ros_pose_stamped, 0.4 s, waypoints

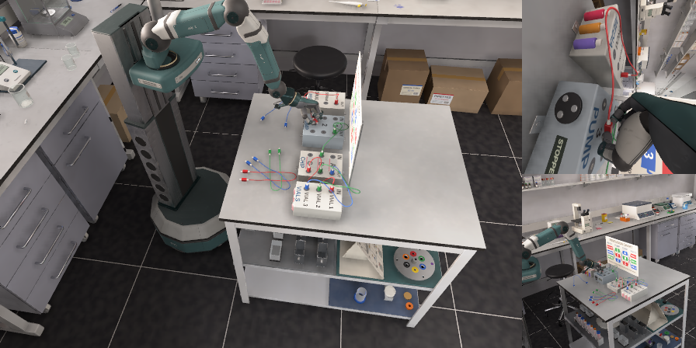R 689 157 83, 62 -36 -69, 51 86 0, 1, tips 17 35 107, 18 57 108, 6 45 63. Base. Camera 1009 -1028 1173, -30 58 -76, 91 41 -5
pose: {position: {x: 0.6890, y: 0.1566, z: 0.0825}, orientation: {x: 0.242, y: 0.888, z: -0.102, w: 0.378}}
gripper: {position: 0.0012}
thumb: {thumb_x: 0.0168, thumb_y: 0.0345, thumb_z: 0.1069}
index: {index_x: 0.0185, index_y: 0.0569, index_z: 0.1075}
middle: {middle_x: 0.0064, middle_y: 0.0445, middle_z: 0.0631}
base: {forward: 0.0000, left: 0.0000, turn_left: 0.000}

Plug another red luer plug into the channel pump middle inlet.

pose: {position: {x: 0.6900, y: 0.1577, z: 0.0768}, orientation: {x: 0.241, y: 0.888, z: -0.102, w: 0.378}}
gripper: {position: 0.0000}
thumb: {thumb_x: 0.0188, thumb_y: 0.0440, thumb_z: 0.1014}
index: {index_x: 0.0195, index_y: 0.0494, index_z: 0.1040}
middle: {middle_x: 0.0064, middle_y: 0.0455, middle_z: 0.0621}
base: {forward: -0.0001, left: 0.0000, turn_left: 0.000}
